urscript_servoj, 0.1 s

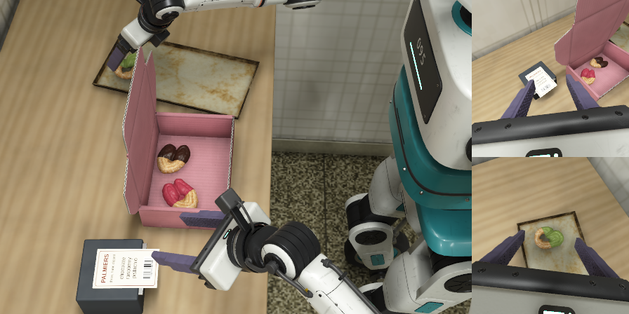R joints 54 24 -40 68 19 -88 -120, 674 -333 74, 40 -32 -85, -63 -78 0, 114. L joints 43 66 -39 122 64 -56 18, 537 218 206, 65 -40 -64, -52 -85 0, 70. Torso joints 388. Base. Camera 443 661 1094, -1 -56 -83, -100 1 0
servoj([0.9488, 0.4153, -0.6916, 1.1865, 0.3265, -1.5439, -2.0980]) # right
rq_move(29) # right
servoj([0.7539, 1.1564, -0.6892, 2.1375, 1.1203, -0.9807, 0.3175]) # left
rq_move(115) # left
set_torso([0.388])
set_base([0.000, 0.000, 0.0000])

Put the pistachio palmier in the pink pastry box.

servoj([0.9570, 0.3973, -0.6978, 1.0953, 0.3211, -1.4726, -2.1152]) # right
rq_move(53) # right
servoj([0.7546, 1.1552, -0.6896, 2.1365, 1.1202, -0.9817, 0.3170]) # left
